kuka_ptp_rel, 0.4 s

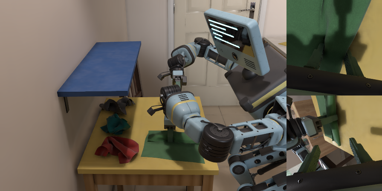R joints 153 47 -101 114 -43 40 -130, 497 -35 120, 0 83 -56, 1 -56 -83, 66. L joints 138 34 -86 103 98 -94 64, 536 126 16, 1 -5 -100, -10 -99 5, 44. Torso joints 173. Base. Camera 561 1156 715, 8 -90 -44, -100 -6 -5

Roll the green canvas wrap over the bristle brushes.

R: PTP_REL {A1 -2.55, A2 -0.23, A3 1.49, A4 0.17, A5 0.83, A6 -2.59, A7 -1.31}
L: PTP_REL {A1 -4.16, A2 6.48, A3 5.24, A4 1.33, A5 4.17, A6 6.47, A7 -5.12}
L: GRIP(42.2)
